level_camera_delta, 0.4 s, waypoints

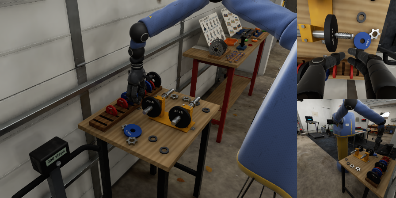R -53 672 1151, 0 100 0, -56 0 -83, 6, tips 0 -15 175, 15 13 177, -15 14 177. Base. Camera 831, 0 50 86, 100 -1 0

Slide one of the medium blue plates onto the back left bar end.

R438518655500500500517t500491501i500509502m500508501 B500500500
